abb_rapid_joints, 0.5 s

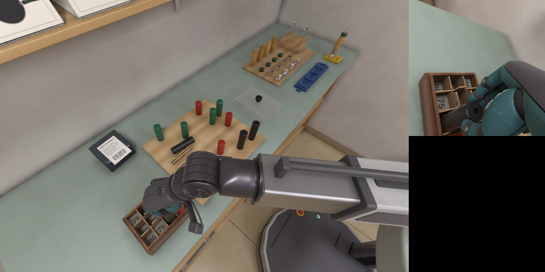R joints -37 93 138 3 -58 -8, 612 449 1001, -1 -5 -100, 72 69 -4, 23, tips 16 28 122, 24 65 123, 6 65 123, -8 28 65, -17 31 57. Torso joints 676. Base. Camera 438 480 1538, 39 -43 -81, -74 -67 0
MoveAbsJ [-36.8,92.8,138.0,3.1,-58.1,-8.1], vmax, fine, tool0;
g_MoveTo 22.6;
Set_thumb [15.6,27.5,121.9];
Set_index [23.8,65.3,122.6];
Set_middle [6.3,65.0,122.9];
Set_ring [-7.6,28.5,64.5];
Set_little [-17.0,31.2,56.7];
Set_torso [675.9];
Set_base [0.0,0.0,0.0];

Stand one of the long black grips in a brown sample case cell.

MoveAbsJ [-36.8,89.5,136.9,3.2,-54.8,-8.3], vmax, fine, tool0;
g_MoveTo 8.0;
Set_thumb [17.1,42.7,117.6];
Set_index [22.6,57.9,120.8];
Set_middle [6.0,56.6,119.9];
Set_ring [-7.7,28.5,63.3];
Set_little [-16.5,31.1,57.6];
Set_base [0.1,-0.1,0.0];
